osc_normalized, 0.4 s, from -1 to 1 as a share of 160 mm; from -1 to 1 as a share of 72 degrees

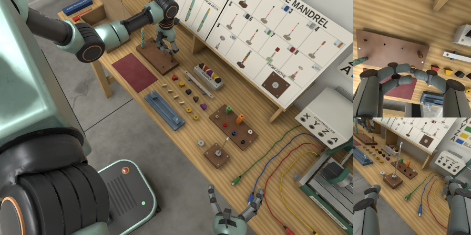R 409 -351 182, 75 55 -36, 66 -65 38, 126, tips 0 -75 146, 12 74 147, -12 74 147. L 559 294 99, 0 0 -100, 32 -95 0, 4, tips 0 13 129, 12 -11 131, -12 -6 129. Base. Camera 170 -336 927, 27 35 -90, 84 -54 4

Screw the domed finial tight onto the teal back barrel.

[0.001, 0.001, 0.050, 0.000, 0.000, 0.000, -1.00, 0.000, 0.000, 0.000, 0.000, 0.000, 0.000, 0.000, 0.000, 0.000, 0.000, 0.000, 0.047, 0.000, 0.000, 0.000, 0.99, 0.000, 0.000, 0.000, 0.000, 0.000, 0.000, 0.000, 0.000, 0.000, 0.000, 0.000, 0.000]
